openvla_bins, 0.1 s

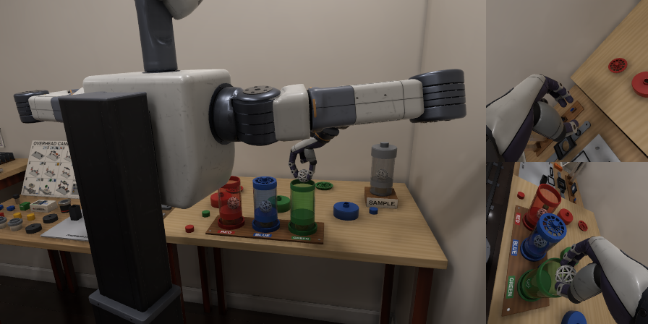R 191 39 1069, 6 95 30, -72 -17 67, 30, tips 16 23 124, 24 66 125, 6 71 126, -10 43 56, -22 42 51. L -303 -94 1336, 5 95 31, -48 30 -82, 32, tips 15 -24 124, 24 -70 125, 6 -70 125, -10 -40 66, -22 -39 60. Base. Camera 1391, -5 -95 -30

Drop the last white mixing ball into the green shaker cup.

128 131 129 128 128 128 39 128 128 128 128 128 128 128 128 128 128 128 128 128 128 128 128 128 128 128 128 128 83 128 128 128 128 128 128 128 128 128 128 128 128 128 128 128 128 128 128
